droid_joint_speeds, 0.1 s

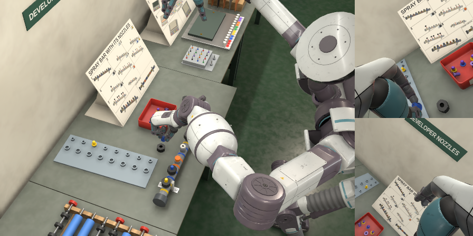R joints 147 47 -62 105 83 -108 54, 682 -194 501, 0 0 -100, 100 0 0, 119, tips 21 -14 152, 30 130 154, 6 130 155. L joints 152 49 -113 122 66 -59 68, 720 109 144, 2 -1 -100, -97 25 -2, 0, tips 21 -43 153, 24 -71 155, 9 -55 82. Torso joints 268. Base. Camera 605 1161 1398, 4 -68 -73, -99 -10 4

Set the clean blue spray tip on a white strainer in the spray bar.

[-0.02, 0.02, 0.00, 0.02, 0.00, 0.01, 0.00, 0.00, 0.000, 0.000, 0.000, 0.000, 0.000, 0.000, 0.000, 0.000, 0.000, -0.11, 0.21, 0.20, 0.47, -0.14, -0.29, 0.22, 1.00, 0.000, 0.000, 0.000, 0.000, 0.000, 0.000, 0.000, 0.000, 0.000, 0.008, 0.000, 0.000, 0.00]
